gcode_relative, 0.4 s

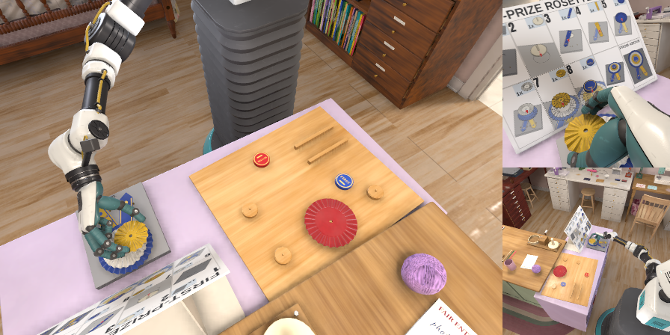R 540 -607 71, 58 50 -64, 71 -70 9, 65, tips 15 6 124, 23 82 126, 6 90 125, -10 43 56, -22 42 51. Base. Camera 883 -484 693, -49 26 -84, 49 87 -2

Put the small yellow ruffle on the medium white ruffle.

G91 G1 X-3.3 Y-19.6 Z-13.1 A0.1 B0.4 C-2.7 S50.3
